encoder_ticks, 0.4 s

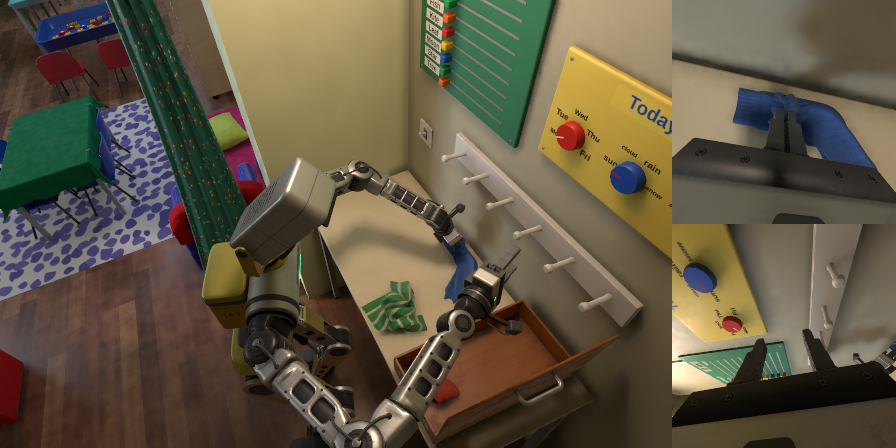R joints 106 51 -97 102 -145 8 -29, 597 -93 503, 73 68 0, 5 -6 -100, 51. L joints 73 39 -100 66 59 -50 63, 611 313 51, 43 15 -89, 33 -94 0, 3. Torso joints 398. Base. Camera 288 -614 1284, -7 66 -75, 99 -4 -12
3253,2632,942,3204,402,2138,1718,51,2878,2489,907,2797,2725,1482,2765,3,398,0,0,2048

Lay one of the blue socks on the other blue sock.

3254,2632,941,3204,402,2138,1718,51,2854,2480,908,2769,2719,1506,2760,0,398,0,0,2048
